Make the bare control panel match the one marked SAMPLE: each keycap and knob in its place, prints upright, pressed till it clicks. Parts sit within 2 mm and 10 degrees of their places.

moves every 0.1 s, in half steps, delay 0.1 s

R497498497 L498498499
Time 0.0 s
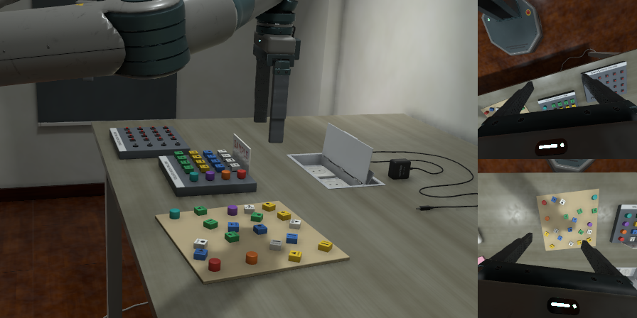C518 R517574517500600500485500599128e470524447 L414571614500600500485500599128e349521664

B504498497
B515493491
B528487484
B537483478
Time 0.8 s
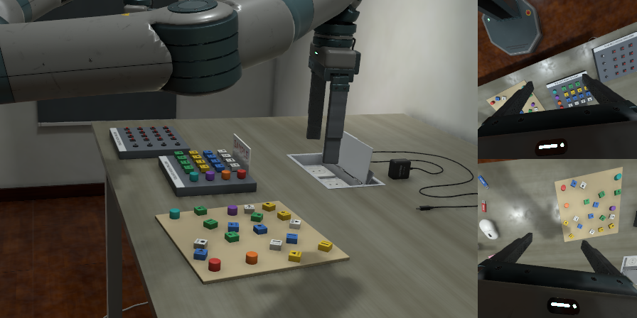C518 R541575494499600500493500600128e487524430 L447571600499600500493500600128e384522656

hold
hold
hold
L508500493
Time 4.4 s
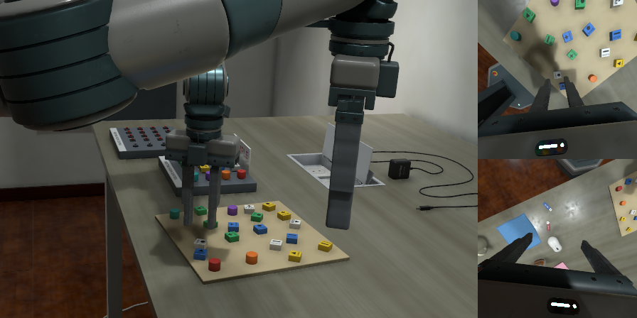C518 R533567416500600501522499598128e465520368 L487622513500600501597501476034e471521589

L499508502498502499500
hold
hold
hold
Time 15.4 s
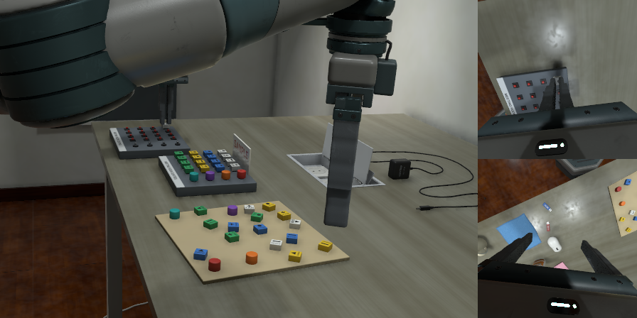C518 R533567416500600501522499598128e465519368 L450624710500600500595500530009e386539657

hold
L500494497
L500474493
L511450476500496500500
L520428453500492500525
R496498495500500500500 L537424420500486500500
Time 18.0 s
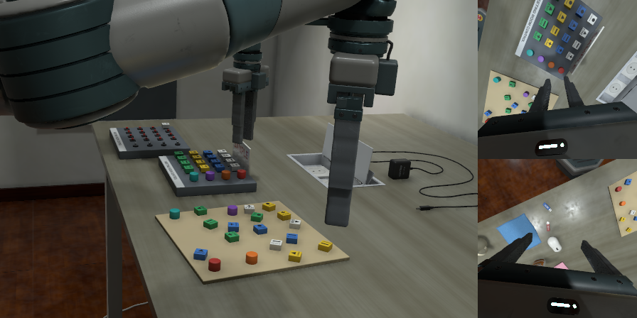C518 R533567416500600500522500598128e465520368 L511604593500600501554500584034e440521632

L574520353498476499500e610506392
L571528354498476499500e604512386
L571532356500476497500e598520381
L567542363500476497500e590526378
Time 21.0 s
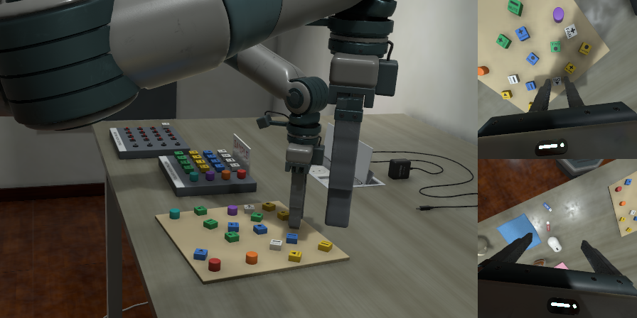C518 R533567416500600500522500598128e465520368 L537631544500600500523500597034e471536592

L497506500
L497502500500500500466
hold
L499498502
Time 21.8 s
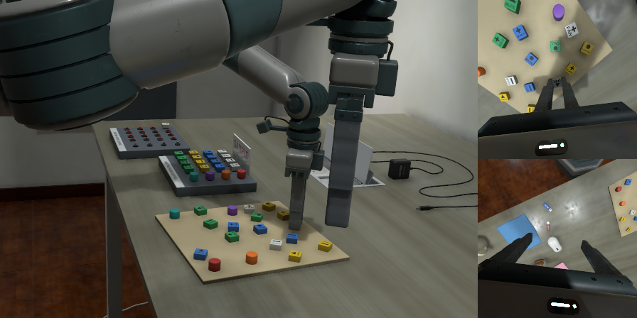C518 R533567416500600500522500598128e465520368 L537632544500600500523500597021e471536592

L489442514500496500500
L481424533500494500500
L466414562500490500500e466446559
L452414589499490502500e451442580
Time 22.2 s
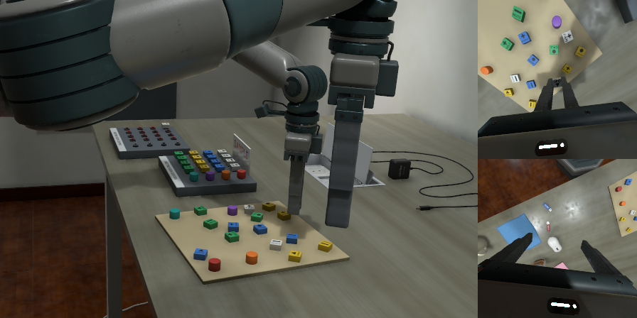C518 R533567416500600500522500598128e465520368 L534621548501600501520499598021e468529598

L437424615499488502500
L427434632499488502500
L421446643500486503500
L421454648502486501500e405482609
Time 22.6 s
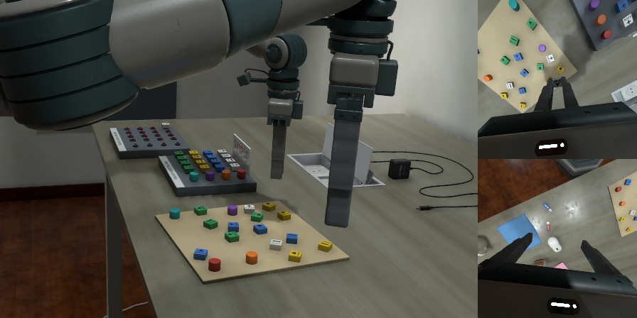C518 R533567416500600500522500598128e465520368 L523609569501600500513500599021e455521617

L418464651502486501500e399486602
L415470651502486501500e393494598
L415476651499486502500e391502591
L415480651499486502500e388512584
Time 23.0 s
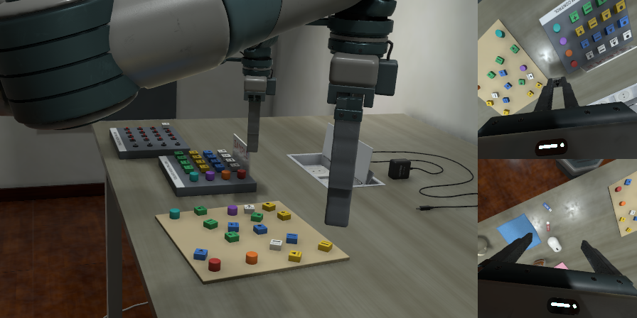C518 R533567416500600500522500598128e465520368 L510604594501600500505500600021e436519635

L417486653500486503500e387516576
L416488654502488501500e388520567
L417492653502488501500e390524558
L415494651502486501500e390526551
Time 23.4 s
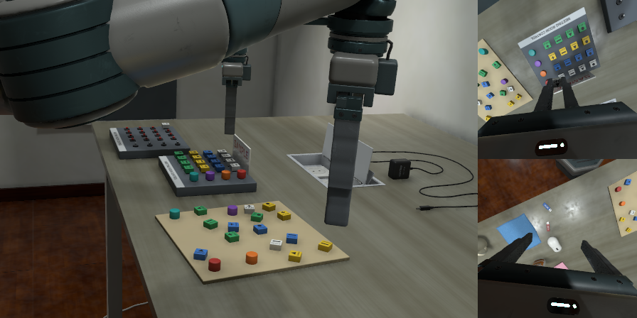C518 R533567416500600500522500598128e465520368 L496602620500600500497501600021e416523648

L415498651502486501500
L415500651502486501500
L415504651502486501500
L417506650502486501500
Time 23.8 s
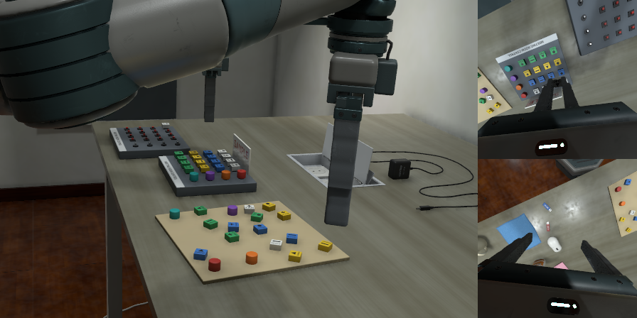C518 R533567416500600500522500598128e465520368 L482602646500600499489501599021e397529655

L417510650502486501500
L418514651503486500500
L417520650503488500500
L418524648503488500500
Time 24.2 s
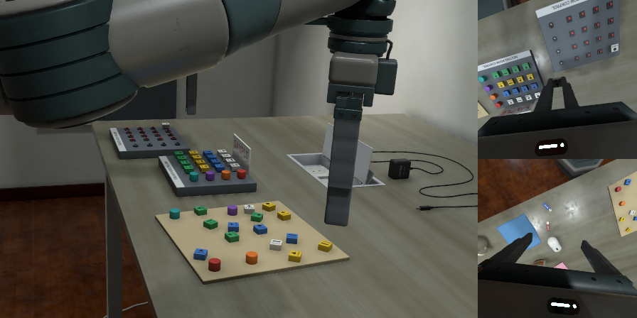C518 R533567416500600500522500598128e465520368 L469605671500600499481501598021e384535657

L423532642502486501500
L428538631502486501500
L441548610503488500500
L451554586503490500500
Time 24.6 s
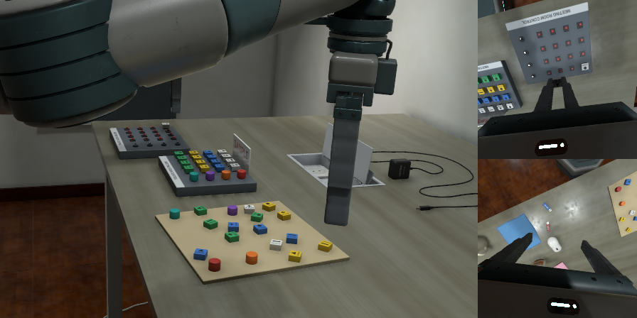C518 R533567416500600500522500598128e465520368 L457611694500600498474501597021e380538658

L470554555503492500500e510502497
L485544527503494500500e512500497
L494530508e511498498
L497518500e508500499
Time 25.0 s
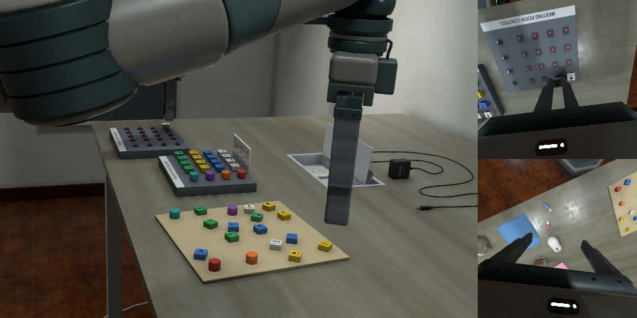C518 R533567416500600500522500598128e465520368 L453620701500600500470500595021e381538658

Le507500498
hold
hold
hold
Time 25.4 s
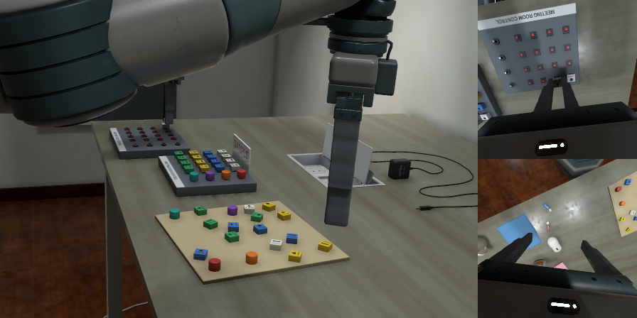C518 R533567416500600500522500598128e465520368 L453621701500600500470500595021e381538658

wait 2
L501496496
hold
L499496494
L498496496
hold
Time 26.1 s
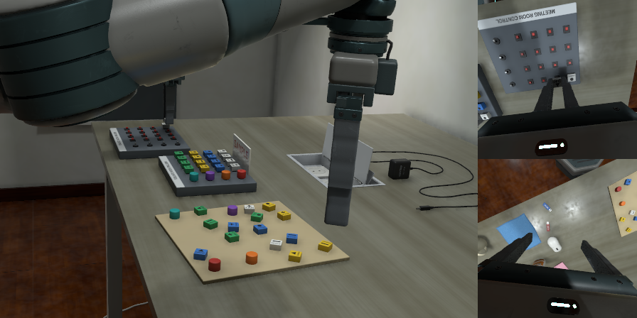C518 R533567416500600500522500598128e465520368 L453621701500600500470500595021e381538658

hold
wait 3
L498510499
L498522499
L498526499
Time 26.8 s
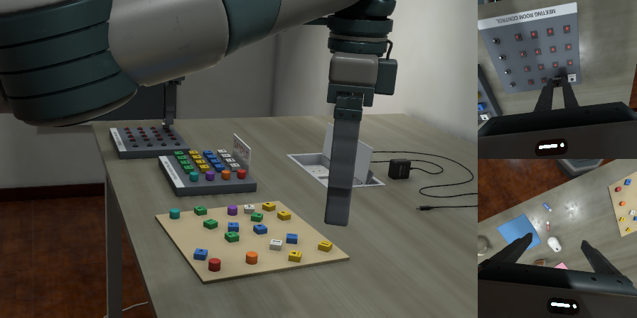C518 R533567416500600500522500598128e465520368 L453623701500600500470500595021e381538658

L497522498
L500514497
hold
hold
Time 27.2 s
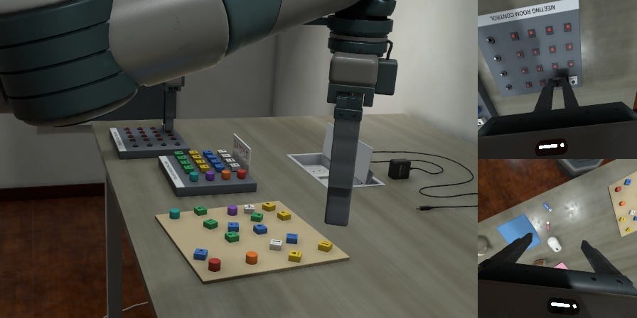C518 R533567416500600500522500598128e465520368 L453626701500600500470500595021e382539658

L498498499500500500510
L498498499500500500507
hold
hold
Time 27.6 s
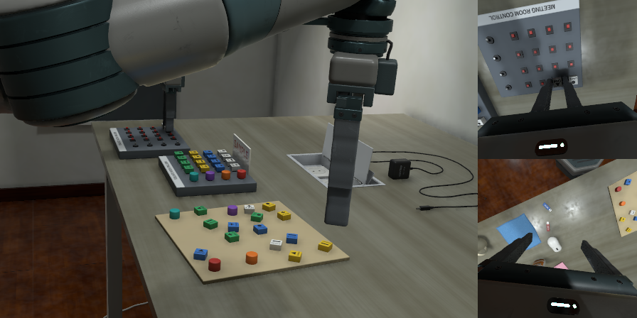C518 R533567416500600500522500598128e465520368 L453626701500600500470500595028e382539658

L498494499
L497480498
L497468498
L498470496
L500480497
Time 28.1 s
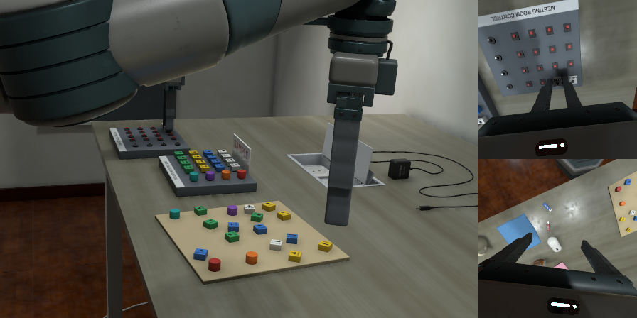C518 R533567416500600500522500598128e465520368 L453623701500600500470500595028e381539658

hold
hold
hold
L497496498501500498481
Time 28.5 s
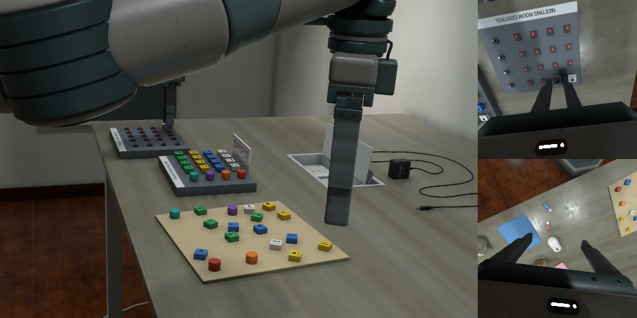C518 R533567416500600500522500598128e465520368 L453622701500600500470500595028e381539658

hold
hold
hold
L498498499
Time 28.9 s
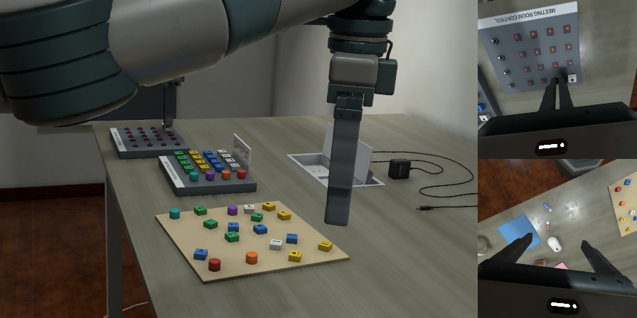C518 R533567416500600500522500598128e465520368 L453622701500600500470500595008e380539658

L498504499
L498510499
L498516499
L497518498
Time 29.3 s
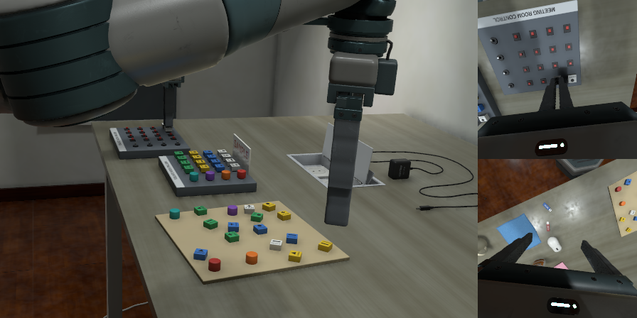C518 R533567416500600500522500598128e465520368 L453624701500600500470500595008e381539658

L498516496
L497520498
L497520498499500502500
hold
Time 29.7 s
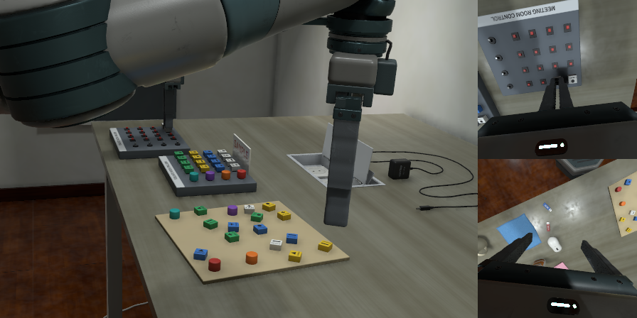C518 R532567416500600500522500598128e465520368 L453624701501600501470500595008e381539658

hold
hold
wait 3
L498500496
L502482491
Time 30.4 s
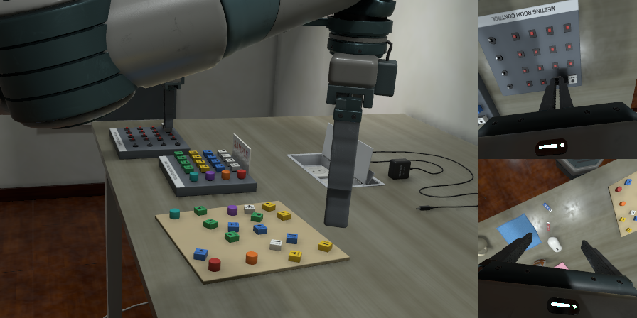C518 R533567416500600500522500598128e465520368 L453624701500600501470499595008e382539658

L511466466500502500500
L522454437500504500526
L533454402500508500500
L543460378500510500500
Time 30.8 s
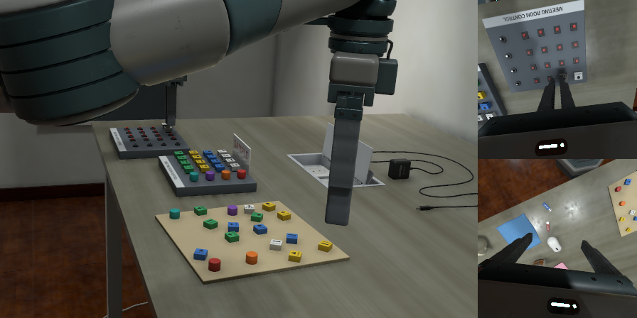C518 R533567416500600500522500598128e465520368 L456619692500600501472499596035e379539658

L553470360498512499500
L558476351498512499500
L558482344498512499500
Re502500504 L559484342499512502500e555478493
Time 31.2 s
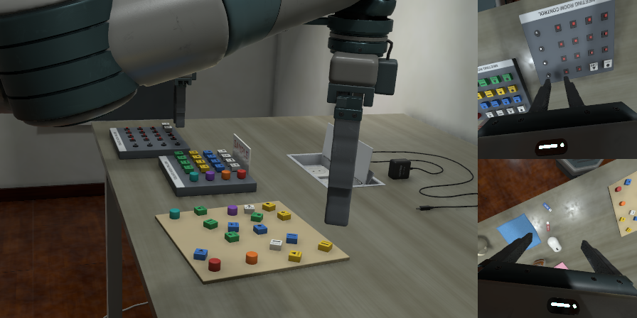C518 R533567416500600500522500598128e465520368 L466615669500600501479499598034e381538658

L558486341499512502500e569476491
L559486342497512500500e580472487
L558490341497512500500e582470483
L558494341498512499500e594470477
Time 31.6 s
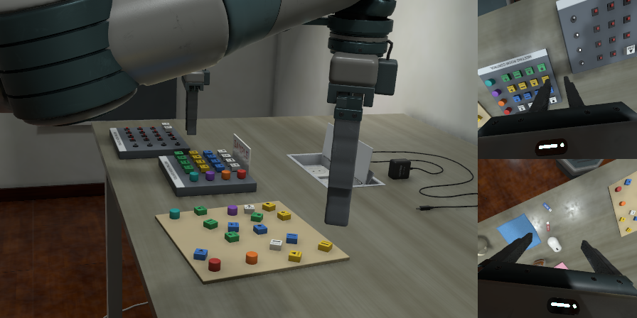C518 R533567416500600500522500598128e465519368 L476613643500600501485499599034e393533656

L559494340498512499500e604468470
L558494341498512499500
L558496341497512500500
L559496342497512500500
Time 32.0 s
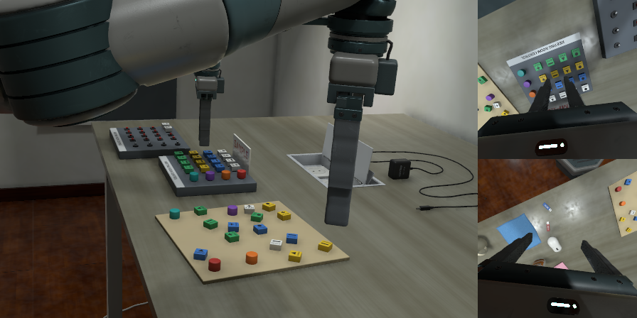C518 R533567416500600500522500598128e465519368 L486612616500600501492499600034e410528651

L558500341497512500500e626478437
L558500341498512499500e625476428
L558500341498512499500
L558502344498512499500
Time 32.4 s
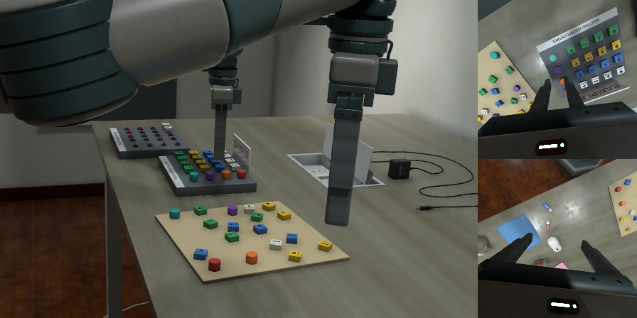C518 R533567416500600500522500598128e465519368 L497613590500600501499499600034e431524640

L558504344498512499500
L558506344498512499500e615494396
L557506343498512499500
L558508344498512499500
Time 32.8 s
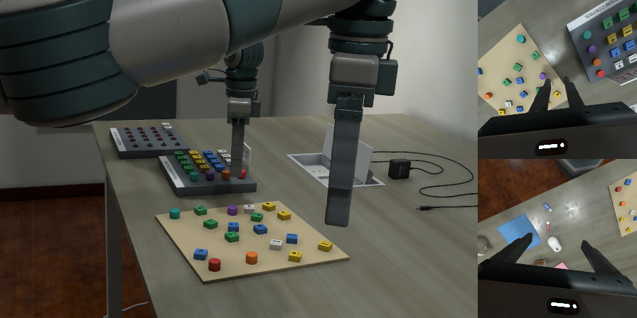C518 R533567416500600500522500598128e465519368 L507614564500600500506500600034e450523623

L558510344498512499500
L558514344498512499500e593514365
L555518349500512497500
L551522356500512497500
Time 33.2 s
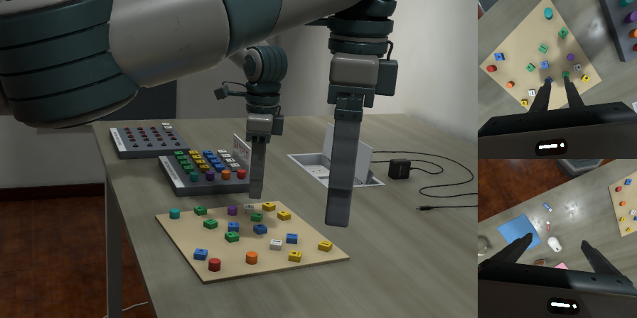C518 R533567416500600500522500598128e465519368 L517616538499600500513500599034e466525601

L546528374500512497500
L539532397498510499500
L524538433
L512536467498504499500
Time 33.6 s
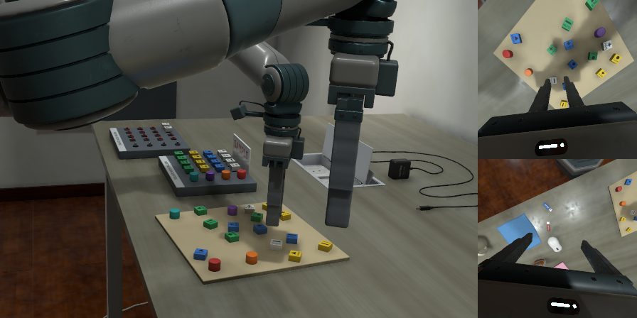C518 R533567416500600500522500598128e465519368 L524622519499600500519500598034e474531584

L503528490e508516479
L500518500500502497500e504512491
Le503504492
hold
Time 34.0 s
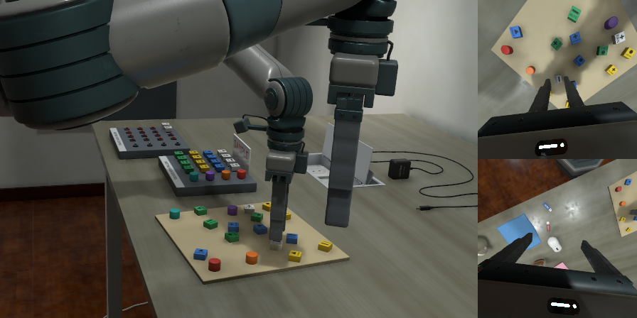C518 R533567416500600500522500598128e465519368 L525626517500600500520500598034e475532582

hold
hold
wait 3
L498498503
L498500506
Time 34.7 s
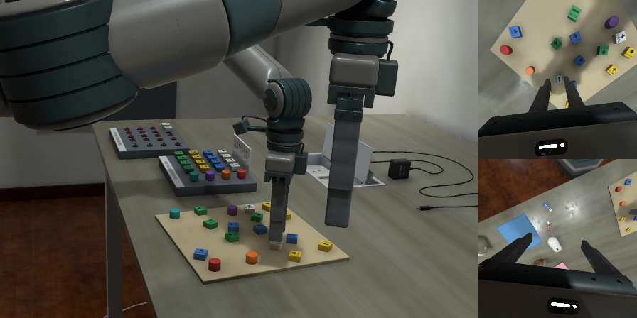C518 R533567416500600500522500598128e465520368 L525626517500600500520500598034e475532582

hold
hold
hold
L498510503
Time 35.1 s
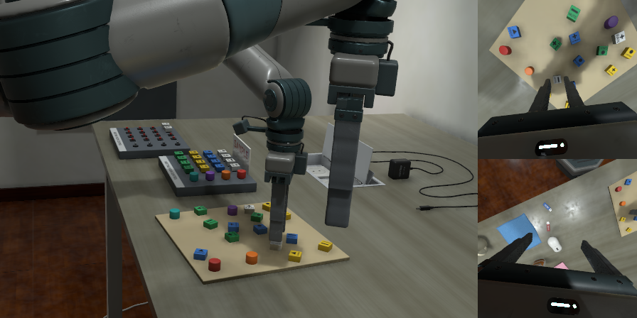C518 R533567416500600500522500598128e465520368 L525626518500600500520500598034e475532582

L499522504
L499530504
L498530503
L496522502
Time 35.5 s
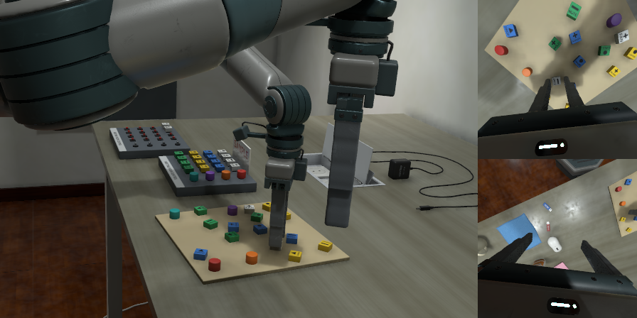C518 R533567416500600500522500598128e465520368 L525630518500600500520500598034e475535582

hold
L497504500
L499500502500500500466
L499500502
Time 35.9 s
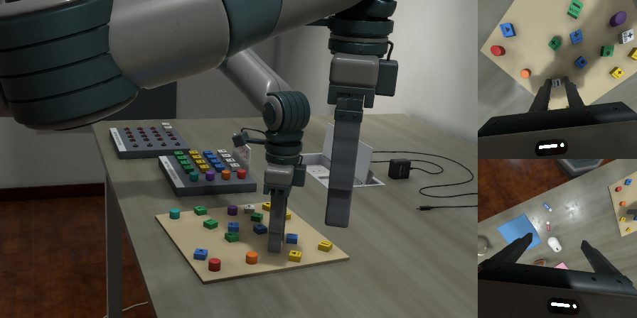C518 R533567416500600500522500598128e465520368 L525632518500600500520500598033e475536582

hold
hold
L499496502
L499482502
L496466505500502500500
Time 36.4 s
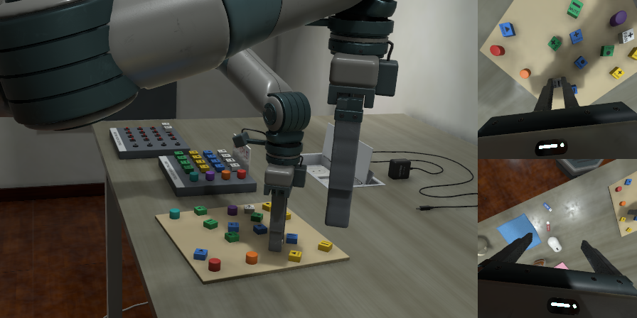C518 R533567416500600500522500598128e465520368 L525632518500600500520500598022e475536582

L488446523500506500500
L478434546500510500500
L468432581500516500500e466454579
L456438609499522502500e452456602
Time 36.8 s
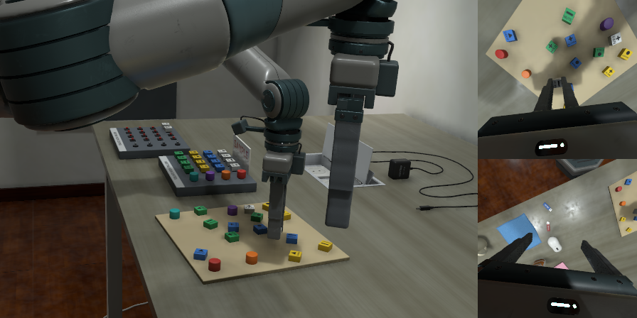C518 R533567416500600500522500598128e465520368 L523624523501600500524499597022e472530589

L445448636499524502500
L438458648500526503500
L435464658502526501500
L434470660502528501500e407490625
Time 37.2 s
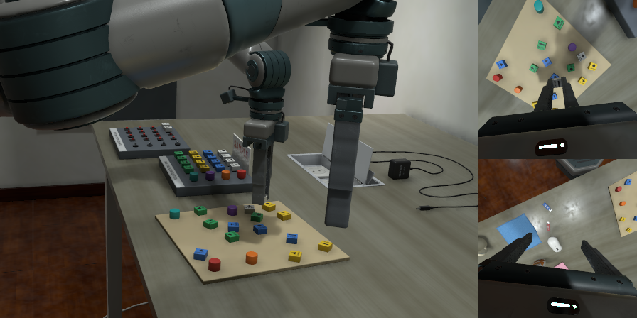C518 R533567416500600500522500598128e465520368 L514615545501600500537500593022e460525611

L434476663502528501500e398494621
L432480663500528503500e391498614
L432484663500526503500e384502606
L432486663502526501500
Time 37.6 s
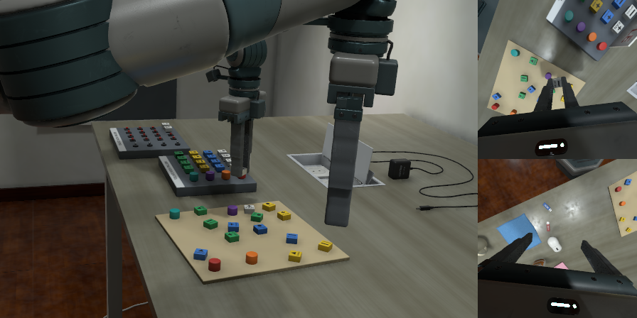C518 R533567416500600500522500598128e465519368 L504611572500600500552500585022e441524632

L434488663502526501500
L433490662502526501500
L433492662502526501500e377518568
L433494662502526501500e383520558
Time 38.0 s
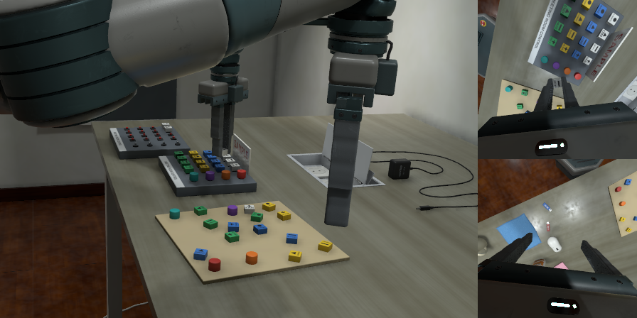C518 R533567416500600500522500598128e465519368 L493610599500600500564500576022e419527647

L433496662502526501500e384520549
L433498662502526501500
L433500662501528498500
L433502662503528500500
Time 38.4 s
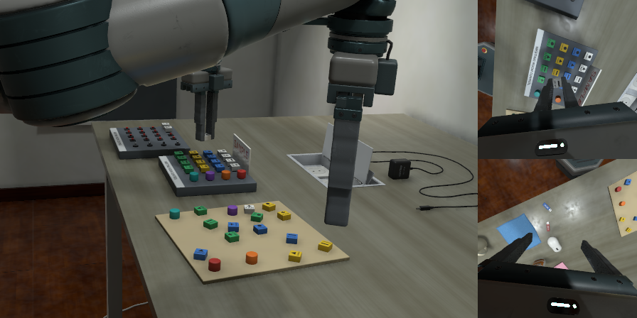C518 R533567416500600500522500598128e465519368 L482609627500600499575500566022e399531654

L433504662503526500500
L433506662502526501500
L433508662502526501500
L434510660503528500500
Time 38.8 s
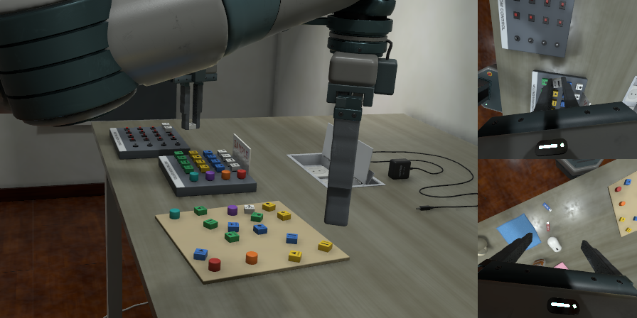C518 R533567416500600500522500598128e465519368 L471610654500600499585500553022e384537657

L437514652503528500500
L441518643503526500500
L449524626503524500500
L458528603503520500500
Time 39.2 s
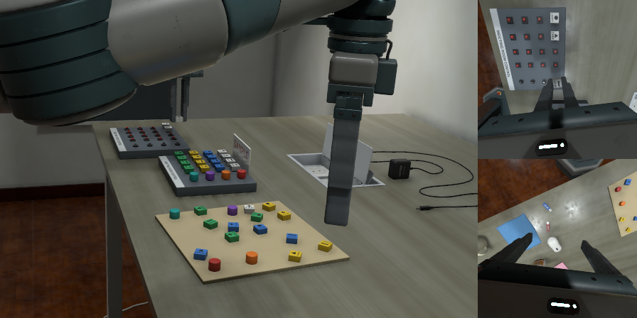C518 R533567416500600500522500598128e465519368 L460613680500600499592500539022e378539658

L472532569503516500500
L485532536503512500500
L493526512
L499516502
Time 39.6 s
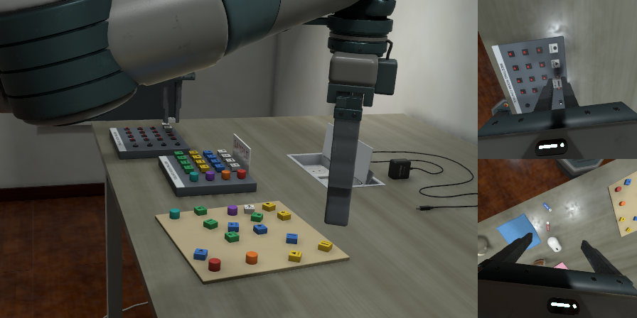C518 R533567416500600500522500598128e465519368 L456619691500600500595500531022e378540658

L498506499
hold
hold
hold
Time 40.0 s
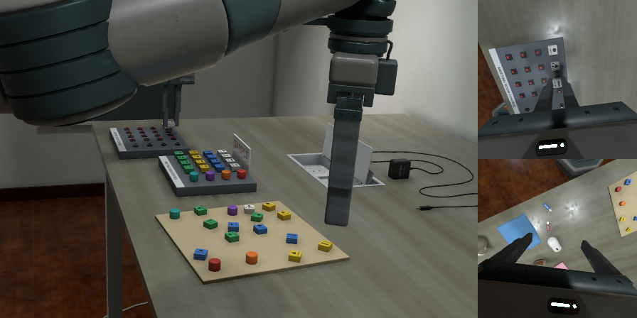C518 R533567416500600500522500598128e465519368 L456621692500600500595500530022e378540658

hold
hold
L499496494
hold
L499496494
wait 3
